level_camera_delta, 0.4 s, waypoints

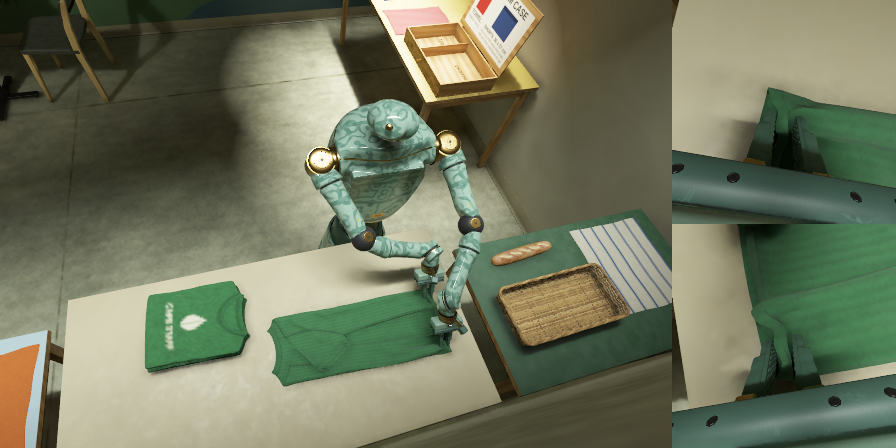R 490 1474 560, 10 85 -52, -98 -2 -21, 19. L 532 1474 366, 10 84 -53, -98 -1 -21, 19. Base. Camera 2293, 7 86 51, 100 -8 0

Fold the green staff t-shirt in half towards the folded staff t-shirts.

R494502498500500500489 L495503498500500500488 B500500500
